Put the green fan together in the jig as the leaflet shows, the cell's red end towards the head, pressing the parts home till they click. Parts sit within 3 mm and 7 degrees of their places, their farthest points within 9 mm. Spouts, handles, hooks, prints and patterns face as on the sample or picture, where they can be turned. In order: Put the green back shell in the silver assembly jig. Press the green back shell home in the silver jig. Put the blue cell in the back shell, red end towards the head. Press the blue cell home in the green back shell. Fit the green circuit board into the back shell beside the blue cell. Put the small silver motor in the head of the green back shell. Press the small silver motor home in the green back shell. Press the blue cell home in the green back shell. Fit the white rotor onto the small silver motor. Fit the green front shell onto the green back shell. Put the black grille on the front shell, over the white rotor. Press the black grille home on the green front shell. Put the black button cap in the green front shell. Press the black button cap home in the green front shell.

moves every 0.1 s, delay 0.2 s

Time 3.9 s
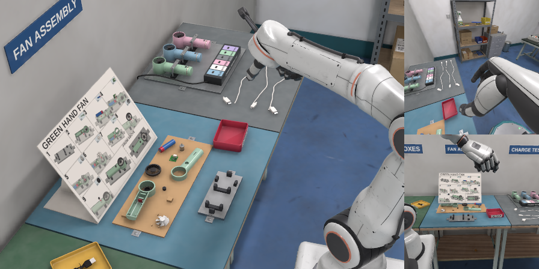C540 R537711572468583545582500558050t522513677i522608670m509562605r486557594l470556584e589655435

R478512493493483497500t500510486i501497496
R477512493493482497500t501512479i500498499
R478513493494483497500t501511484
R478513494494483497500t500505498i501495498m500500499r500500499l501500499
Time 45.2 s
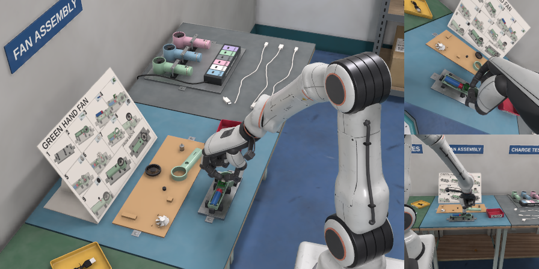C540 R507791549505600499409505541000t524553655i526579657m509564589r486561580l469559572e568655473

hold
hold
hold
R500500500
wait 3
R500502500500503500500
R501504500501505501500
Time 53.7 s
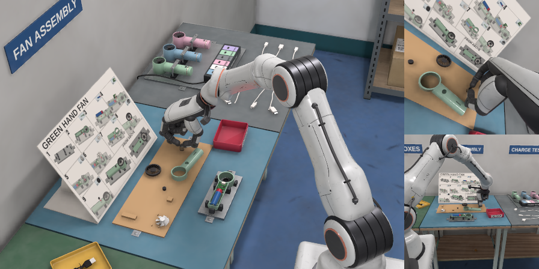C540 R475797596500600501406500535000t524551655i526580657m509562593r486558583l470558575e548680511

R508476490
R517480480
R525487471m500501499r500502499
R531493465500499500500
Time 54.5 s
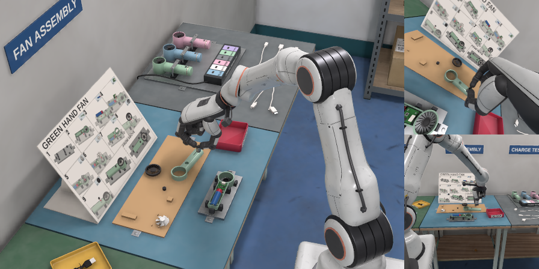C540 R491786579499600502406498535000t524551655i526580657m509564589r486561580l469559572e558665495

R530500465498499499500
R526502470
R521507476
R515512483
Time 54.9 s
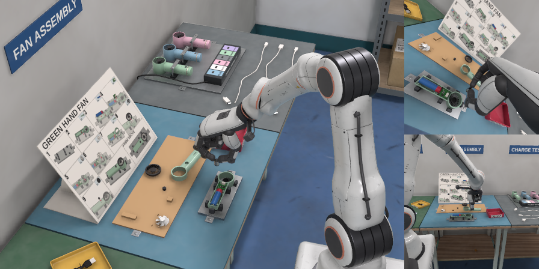C540 R504786564499600502406498534000t524551655i526580657m509564589r486561580l469559572e566658483

R508515490
R504514495
R501509498
R500503500
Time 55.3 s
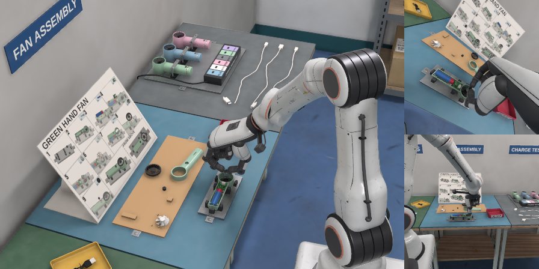C540 R510792557499600501406499534000t524551655i526580657m509564589r486561580l469559572e568657480

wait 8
R500500500
hold
hold
R500500499
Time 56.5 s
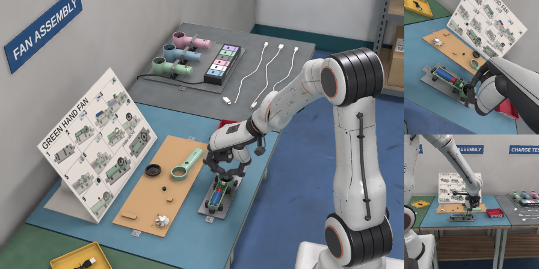C540 R510793557500600501406500534000t524551655i526580657m509564589r486561580l469559572e567657481

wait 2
R500501499500500501500
R500503499
R500504500500500501500
R500503500
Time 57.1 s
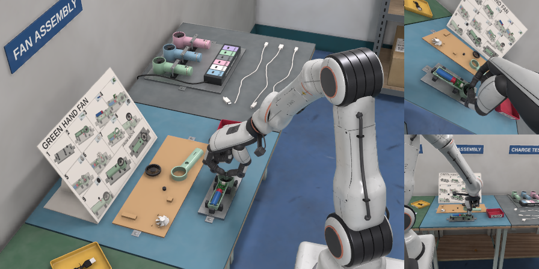C540 R509794557499600501406499534000t524551655i526580657m509564589r486561580l469559572e567657482

hold
R500501499
hold
hold
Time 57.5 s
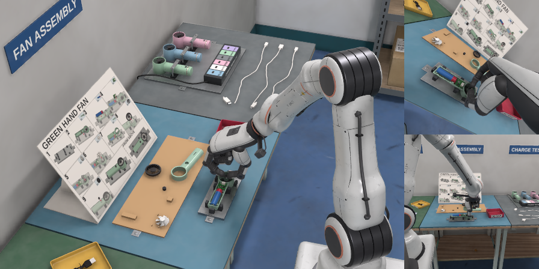C540 R509795557498600501406498534000t524551655i526580657m509564589r486561580l469559572e567658483

hold
Rt500503499i500497499
Rt500501500i500499500
R500498500t500499500i500501500
R500495500t500498500i500502500
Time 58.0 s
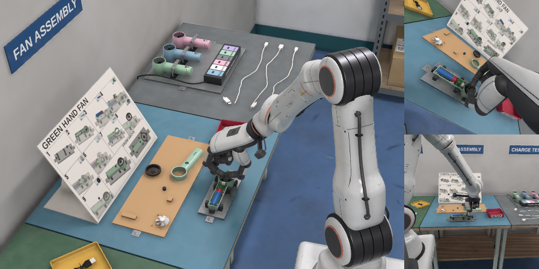C540 R509796557498600501406498534000t524551655i526580657m509564589r486561580l469559572e567658483

R500492499
R500492499t500500499i500502500m500498506r500500504l500500503
R500494499t500506500i500495500m499498516r500496514l501496512
hold
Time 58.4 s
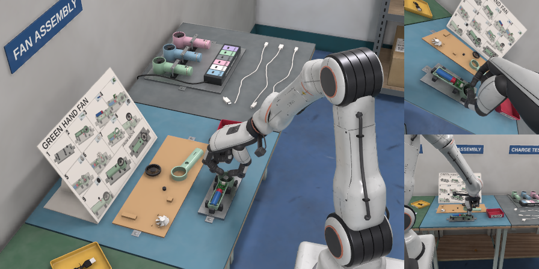C540 R509793557498600501406498534002t524549655i526582657m509564589r486561580l469559573e567657482

R501500500500500499500r500497509
Rt500504500i501495500
R500501499
R500503499t500504500
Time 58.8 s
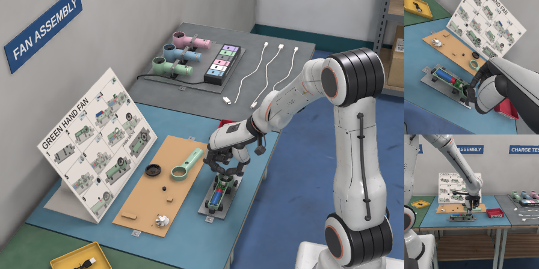C540 R509793557499600501406499534000t524555655i526578657m509561604r486557594l469555584e567657481

R500506499t500502499i500497498
R500506499t501504498i501495497m500500495r500500496l501501496
R500506499t500502499i500496498
R500505500t501505497i501494497m500500495r500500496
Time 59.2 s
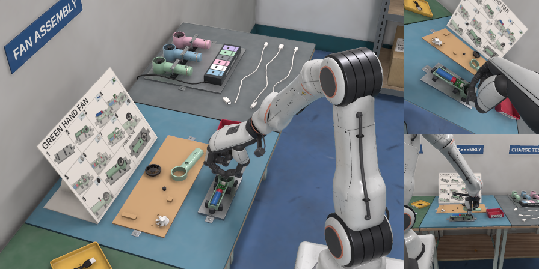C540 R509795557499600500406499534000t524557655i527575657m509562605r486557594l470555584e567658482

R500507499t502512494i502488493m500500496r500501496l500501497
R500509499t503520489i504482489m500500496r500500496l500501497
R500511498m500500496r500501496l500501497
R499513498500500499500i504481489m500500496r500501496l501501497
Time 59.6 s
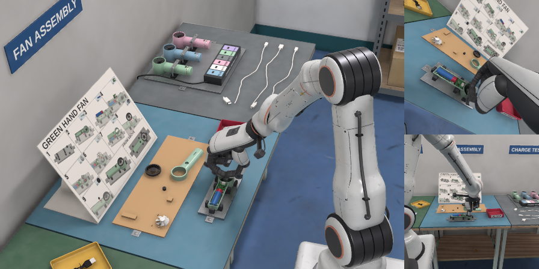C540 R509796557499600501406499534000t524556654i527574656m509562598r486557588l470557579e566658483

R499516498m500500496r500501496l501501497
R499518498i504482489m500500496r500501496l500501497
R499519498m500501496l500501497
Rr499501497
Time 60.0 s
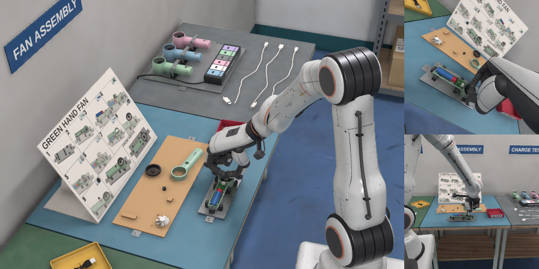C540 R509796558499600501406498534000t524555653i527573655m509562593r486558583l470558575e566658484

R500518497
Ri503483492m500501499r499502499l500500499
hold
R501514497
R501508497
R502502497
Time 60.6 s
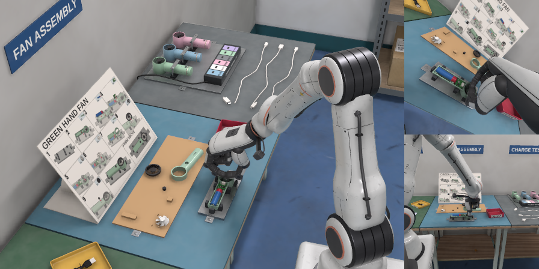C540 R509796558499600501406498534000t524555653i527573654m509564589r486560580l469559572e566658484

R502496498
R501491497i503481489r500501499
R499487494
R496486487i504480485
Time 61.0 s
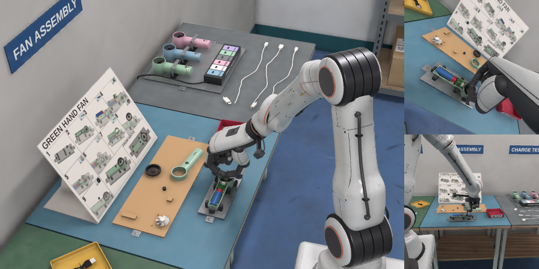C540 R509796557500600501406499534000t524557655i527574657m509564589r485560580l469559572e567658483

R492492478
R488499468
R486503461t507520488i504480486
R489500469t506515493i503487492m500500502r500500501l501500501
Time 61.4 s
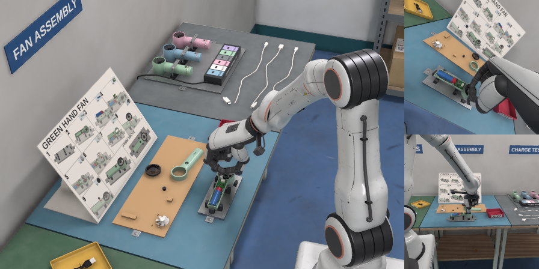C540 R508790555500600502406499535000t520558655i527574658m509564589r486561579l469559572e568656477

R492500475
R496501486m500499502l501499502
Rt506514493i503488492r500500501
R500500500t506513494m500500501r500499501
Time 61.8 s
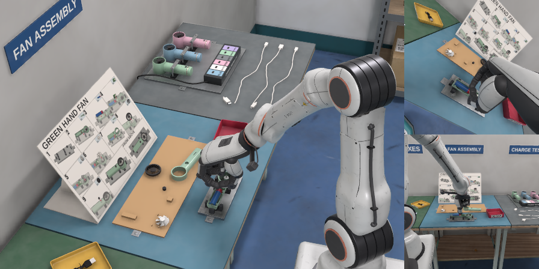C540 R503791540500600501406499534000t521559653i527572656m509564590r486561580l469559573e569654469

Rt506513493
Rt505510495i502491494m500501496r500501497l500501497
Rt505506497i502495496
Rt504502498i501498498m500501496r500501497
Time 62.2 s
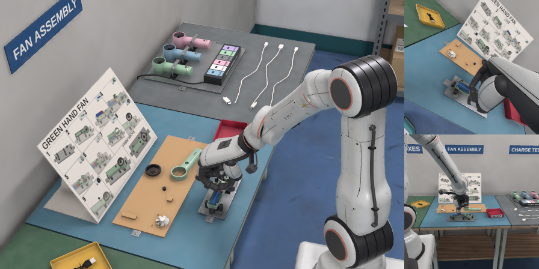C540 R503791539500600501406499534000t521559653i527573656m509563591r486560582l469558574e569654469

Rt503498500i500502500m500501497r499501497l500501498
R500500498i500502500m500500502r500500501l500500501
R498500495m500499506r500499504l501499504
R497501494m500498508r500498506l501498505
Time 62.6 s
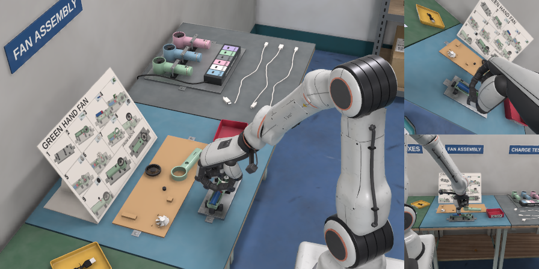C540 R503791539500600501406499534000t522558653i527574656m509565586r486561578l469560571e569654469

R498502494t502506497i501494497m500499507r500498505l501498505
R499503496t503513493i503487492m500499503r500499502l501499502
R500504498t503516491i503485490m500501497r500501498l501501498
R500506499t502510494i499491494m500500496r500501496
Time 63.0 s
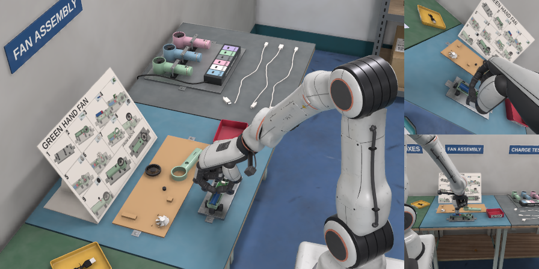C540 R502792537500600501406499534000t523558653i528575656m509563594r486559584l469558575e569654468

R500506500t501505497i496497498m500500496l500501497
R500505500t501500500i501500500m500501496r500501496l500501497
R500505499t500496501i497504502m500501496
R500507499i498504502m500501500r499501500l500500501
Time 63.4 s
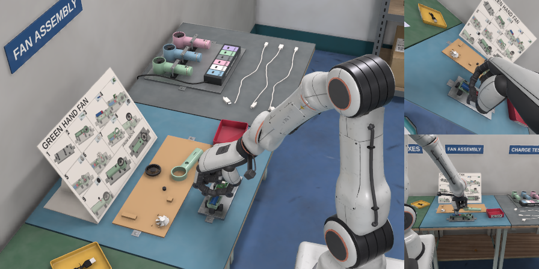C540 R502794537500600501406499534000t523560652i531573655m509563591r486560581l469559573e568654470

R500509500t501497501m500499504r500499503l501499503
R500510500t502502500i500501502m500499507r500499505l501498505
R500511500t503510497i501494498r500499504
R500513499t504518494i502487495m500500502r500500501l501500501
